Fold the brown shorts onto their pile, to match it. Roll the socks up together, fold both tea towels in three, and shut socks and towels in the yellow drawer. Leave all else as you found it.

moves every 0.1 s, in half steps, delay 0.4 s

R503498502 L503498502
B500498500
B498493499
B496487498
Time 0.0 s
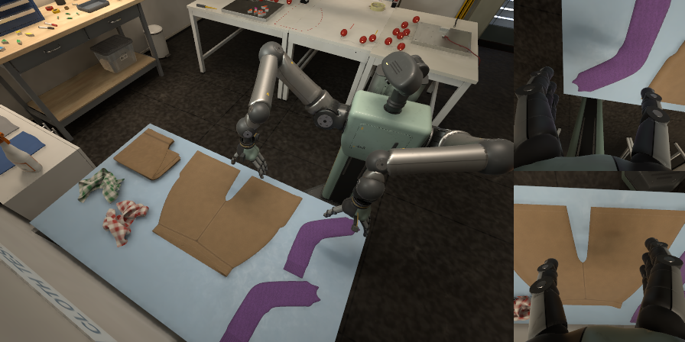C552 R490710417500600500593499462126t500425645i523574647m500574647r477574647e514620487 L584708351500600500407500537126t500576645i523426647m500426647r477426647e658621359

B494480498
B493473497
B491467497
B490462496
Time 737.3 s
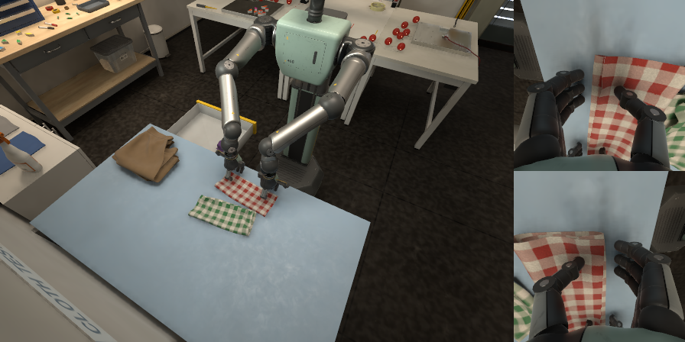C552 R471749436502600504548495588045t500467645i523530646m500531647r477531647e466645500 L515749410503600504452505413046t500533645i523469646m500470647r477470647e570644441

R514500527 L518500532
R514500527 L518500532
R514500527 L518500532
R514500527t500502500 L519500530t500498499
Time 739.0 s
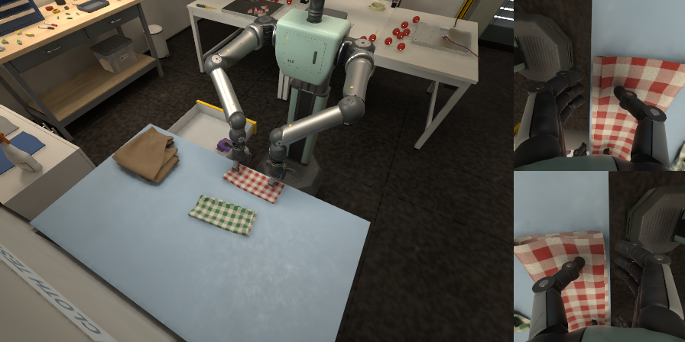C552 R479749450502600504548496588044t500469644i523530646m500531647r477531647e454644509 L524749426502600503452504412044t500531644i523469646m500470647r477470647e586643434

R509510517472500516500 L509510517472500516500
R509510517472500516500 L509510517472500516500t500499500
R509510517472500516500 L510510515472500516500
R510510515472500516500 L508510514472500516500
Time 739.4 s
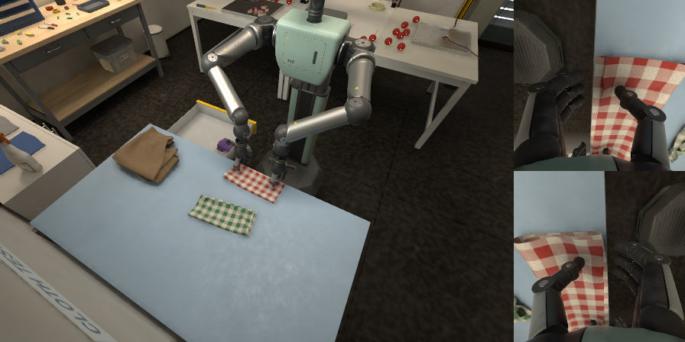C552 R480750453494599489548513587045t500468645i523530646m500531647r477531647e447644514 L525750428494599488453487413046t500533645i523469646m500470647r477470647e593643432

R508510514472500516500 L508510514472500516500
R508510514470498515500 L508510514472500516500t500498499
R506510513470498515500 L506510513472500516500
R506510513472500516500e503520502 L506510513472500516500e495524504
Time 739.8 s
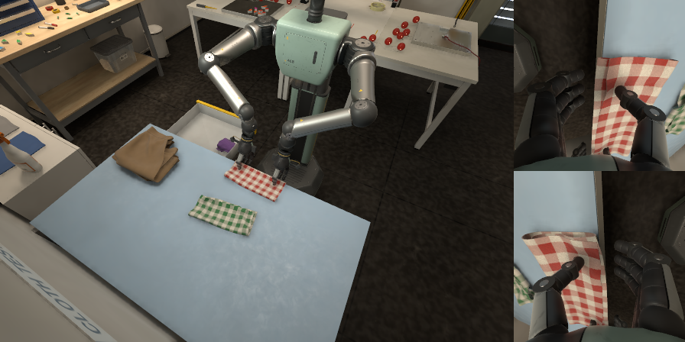C552 R482753455481592466544539581046t500467645i523530646m500531647r477531647e444647518 L527753431481592465456460419046t500533645i523469646m500470647r477470647e598646432

R507510511472500516500t500502500e509518496 L507510511472500516500e490520505
R508510510472500516500 L505510510472500516500t500498500
R505508510476500513500 L505508510476500513500
R504506509479500511500 L505508510478500513500
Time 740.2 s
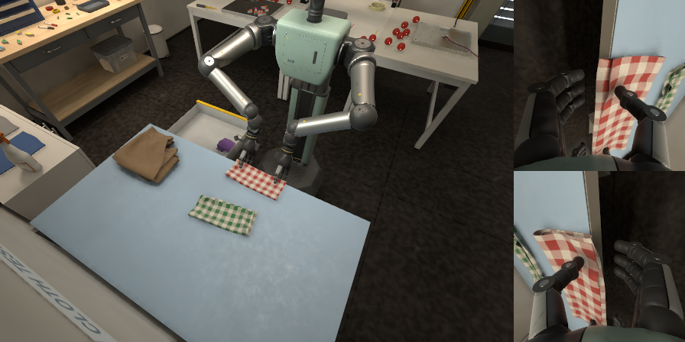C552 R482754457472581449539558572046t500467645i523530646m500531647r477531647e444651520 L528754433472581449461442428045t500533645i523469646m500470647r477470647e599651432

R503506507483500509500t500503499 L504506509482500510500
R504504505486500508500 L501504505487502506500
L501502503493502503500t500497500
L502500501497500501500
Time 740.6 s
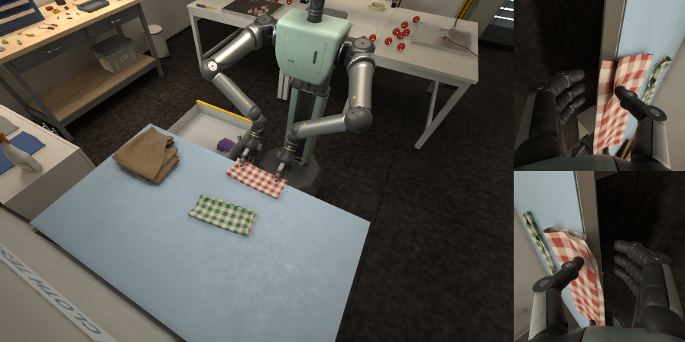C552 R483756459465568436533574559046t500467645i523530646m500531647r477531647e446654518 L528756435465567435468426440046t500533645i523469646m500470647r477470647e595654434

hold
hold
hold
hold
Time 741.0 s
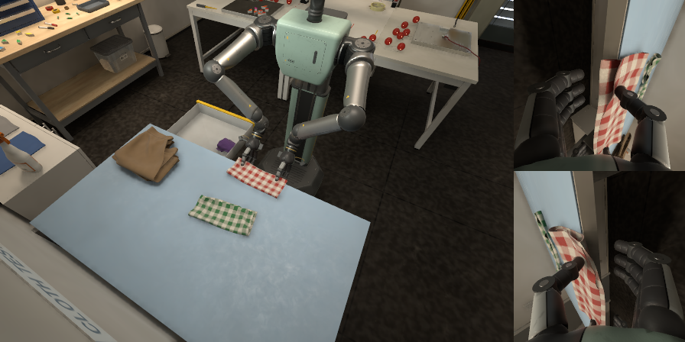C552 R484756459462562431530578554045t500468645i523530646m500531647r477531647e449654515 L529756435462562431471421446046t500533645i523469646m500470647r477470647e591654435

Lt500497499
hold
hold
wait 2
Lt500497500
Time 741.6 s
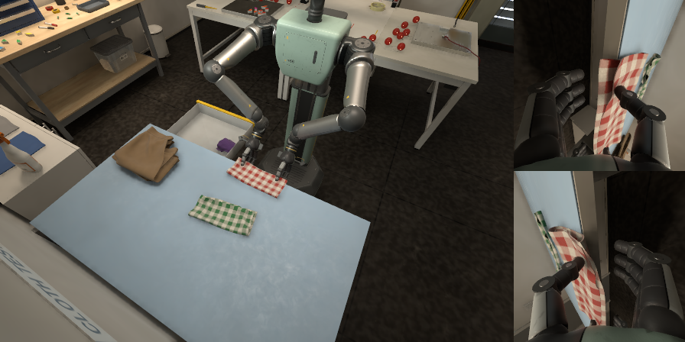C552 R484756459462562431530578555045t500468645i523530646m500531647r477531647e449654515 L529756435462562431471421446045t500532645i523469646m500470647r477470647e591654435

hold
hold
hold
hold
hold
hold
hold
hold
Rt500503500
hold
hold
Lt500498500
hold
Rt500502500
hold
hold
hold
hold
hold
hold
hold
hold
Lt500497499
hold
hold
hold
Rt500502499
Lt500498500
hold
hold
hold
hold
hold
hold
hold
hold
hold
Rt500502500
hold
hold
hold
Rt500503500
hold
hold
hold
hold
hold
hold
Rt500502500
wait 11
Lt500497500
hold
hold
hold
hold
Lt500498500
hold
hold
Rt500502499
hold
hold
hold
hold
hold
hold
hold
hold
Rt500502500
hold
hold
hold
hold
hold
hold
Rt500503500
hold
Lt500498499
hold
hold
hold
Rt500502500
hold
hold
hold
Lt500497500
hold
hold
hold
Lt500498500
hold
hold
hold
hold
hold
hold
hold
hold
hold
Lt500498501
hold
hold
hold
Rt500502499 L500500500t500498500
Lt500498499
hold
hold
hold
hold
hold
hold
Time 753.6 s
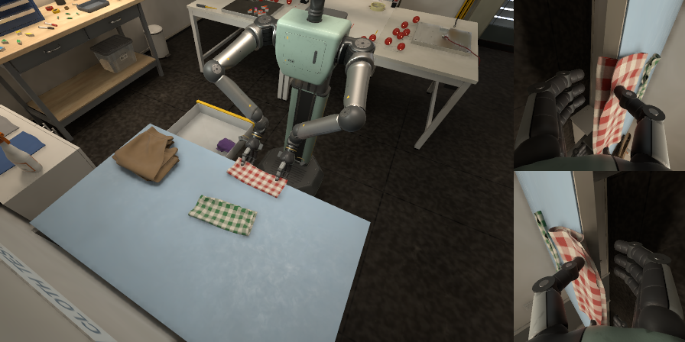C552 R484756459462562431530578555045t500468645i523530646m500531647r477531647e449654515 L529756435462562431470421446045t500532645i523469646m500470647r477470647e591654435

Rt500502500
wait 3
R499500502496500502500 L500502500492500505500
R499502502491500504500 L498504499483500509500
R500502500490500505500 L497506498479500511500
R500502500492500505500t500502500 L499506497479500511500
R500502500492500505500 L499506497479500511500t500499500
R501500498491500504500 L498504496481500512500
L498502499489500507500
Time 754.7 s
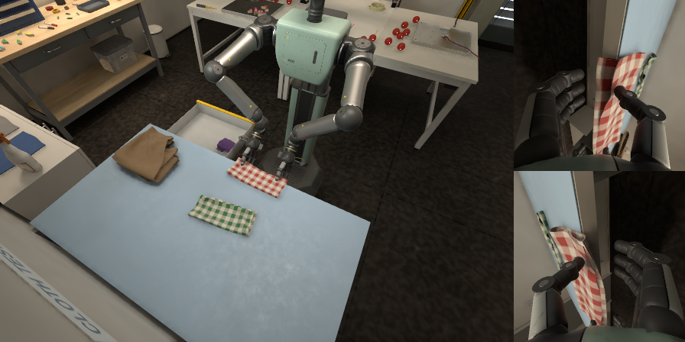C552 R483757459461558428528582551045t500468645i523530646m500531647r477531647e452653512 L529757435460553425475415454044t500532645i523469646m500470647r477470647e584655437

hold
R502500501499500502500
R501500503t500501501
hold
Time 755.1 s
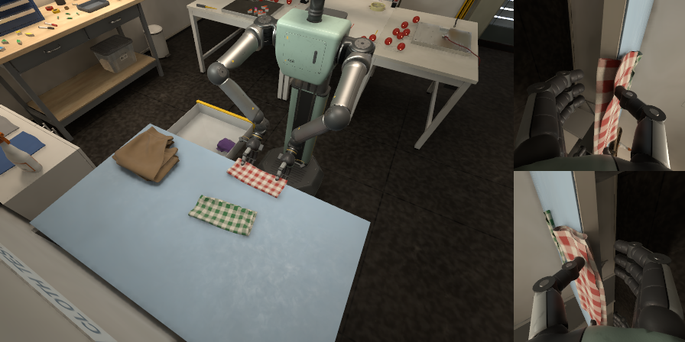C552 R483757459459553426526585546044t500468645i523530646m500531647r477531647e456654509 L528758434456540420481409464045t500532645i523469646m500470647r477470647e577659441

Lt500499500
Rt500501500 Lt500500499
hold
Rt500500499 Lt500500499
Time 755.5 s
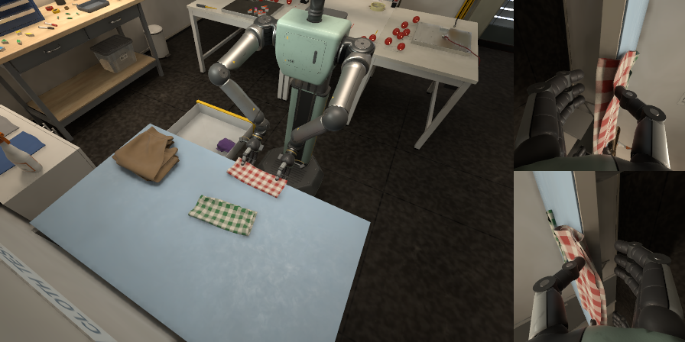C552 R483757459459552425525585546044t500468646i523530646m500531647r477531647e456654509 L528758434456540419481408465045t500532644i523469646m500470647r477470647e577659441

Rt500503499m500499500r500499500 Lt500500501m500501500r500501500
R500498500t500506499i500496500m500495500r500496500 L499498502497500501500t500496501i500504500m500505500r500504500
R500494500503500499500i500495500r500495500 L499496502493502503500r500505500
R501492498m500494500r500495500 L500494500t500495500i500505500m500505500r500505500
R501494498t500505500i500495500m500494500r500495500 L498492499t500495500i500504500m500505500r500505500
R498494499t500505500i500495500m500494500r500495500 L499492497t500494500i500504500m500505500r500505500
R499494497t500505500i500495500m500494500r500495500 L501492498t500495500i500504500m500505500r500505500
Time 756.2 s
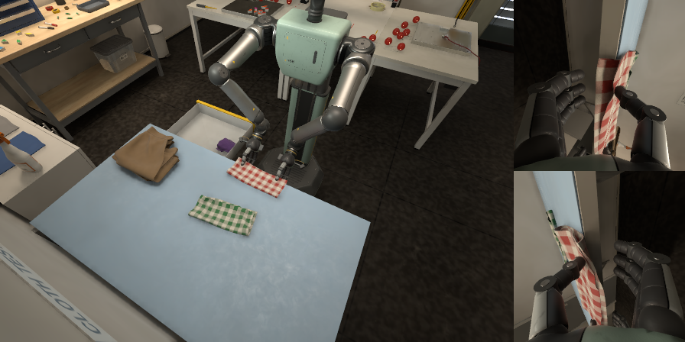C552 R483756459459553426525585547039t500470645i523528646m500527647r477528647e455654510 L528757434455538419482407467040t500531645i523472646m500473647r477473647e576660442

R499494497t500505500i500495500m500494500r500495500 L500492500t500495500i500504500m500505500r500505500
R498492499t500505500i500495500m500494500r500495500 L500492500503500499500t500495500i500504500m500505500r500505500
R498492499t500505500i500495500m500494500r500495500 L500492500504500498500t500495500i500504500m500506500r500505500
R499494497t500505500i500495500m500494500r500495500 L500490500504500498500t500495500i500504500m500506500r500505500
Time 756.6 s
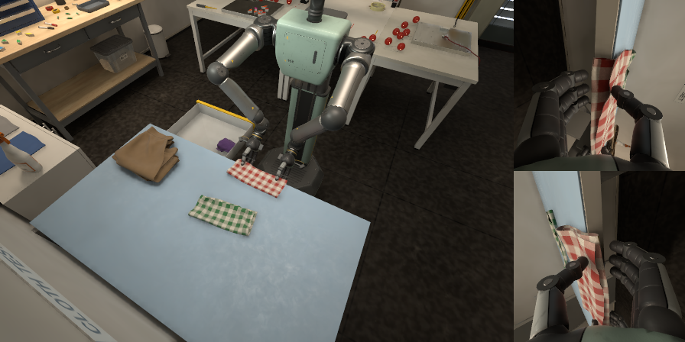C552 R483755458459553426525585547028t500475645i523522646m500521647r477522646e454653510 L528756433455537419482407468030t500526645i523476646m500478647r477478647e576659441

R499492497t500505500i500495500m500494500r500495500 L500490500507500497500t500494500i500504500m500506500r500505500
R499492497t500505500i500495500m500494500r500495500 L501492498510500495500t500495500i500504501m500506500r500505500
R501492498501500498500t500505500i500495500m500493499r500495500 L500492500511500493500t500495500i500504501m500506500r500505500
R501492498504500498500t500506500i500495500m500492499r500495500 L498490499511500493500t500494500i500505500m500506500r500505500
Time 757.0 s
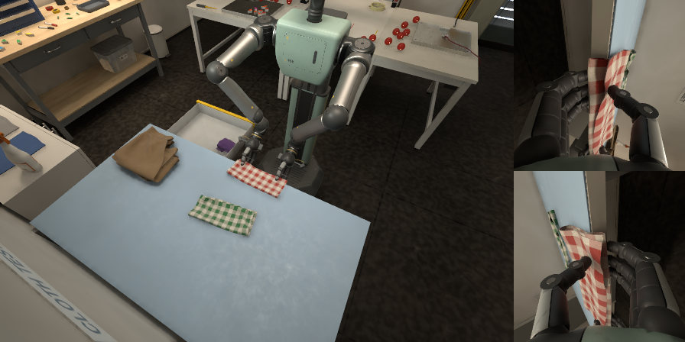C552 R483754457459553426525585547016t500480645i523517646m500514647r477517647e453652511 L527755433455540420481408465018t500520645i523481646m500485647r477484647e578657440

R499494497t500502499i500495500m500494499r500495500 L498490499511500493500t500494500i500506500m500506500r500505500
R498494499503500499500i500495500m500497499r500495500 L501490498513500494500t500494500i500506500m500506500r500506500
R498494499503500499500i500495500r500494500 L501494498509500496500t500494500i500506500m500503499r500506500
Rt500504498i500499499m500494497r500499499 Lt500494500i500506500r500506500
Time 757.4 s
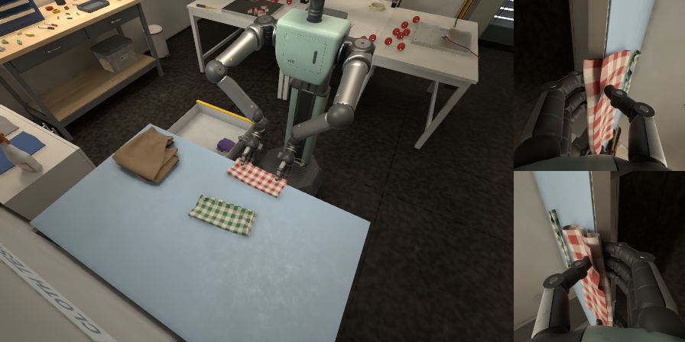C552 R482753457460555427526584548012t500482646i523511647m500512648r477511647e452651512 L527753433457548423476412458006t500515645i523485647m500491647r477489647e581653437

Rt500508497i500497498m500492497r500497498 L498498499t500493499i500506499r500501499
Rt500509497i500497498r500497498 Lt500498498i500506499r500501499
Lt500498498i500507499
Lt500493497i500503499m500505498r500504499
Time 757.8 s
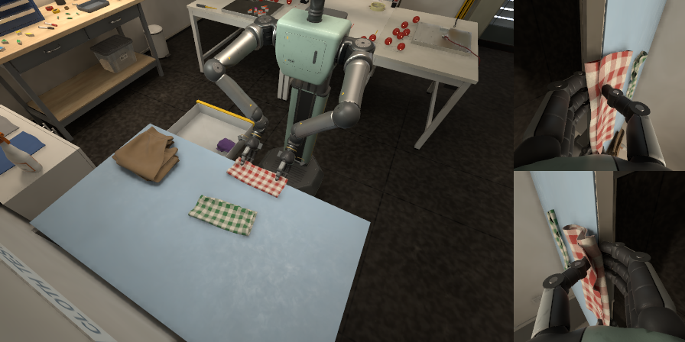C552 R482752457460556428527583550013t500481646i523509647m500512648r477509648e450651513 L527752433459554427474416452002t500511646i523492647m500492648r477494647e585651436

Lt500490497i500504498m500506498r500505499
hold
hold
hold
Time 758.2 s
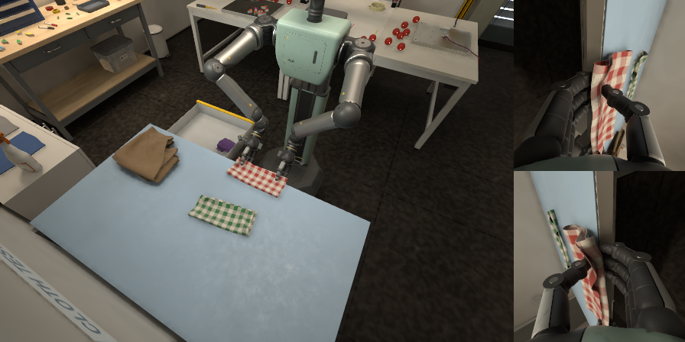C552 R482752457460556428527583550012t500482645i523509646m500512648r477509647e450651513 L527752433459554427474416452002t500511646i523494648m500491648r477495647e585651436

R502498501 L500500500m500507497r500504498
R502496504 L502498501
hold
L501500503
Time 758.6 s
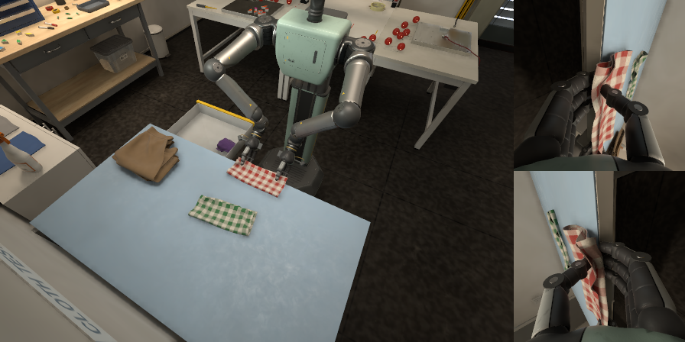C552 R482752457460556428527583550012t500482645i523509646m500512648r477509647e450651513 L527752433459554427474416452002t500510646i523494647m500491648r477495647e585651436

hold
hold
Rt500509497m500491497r500497499
Rt500510496i500498499r500496498
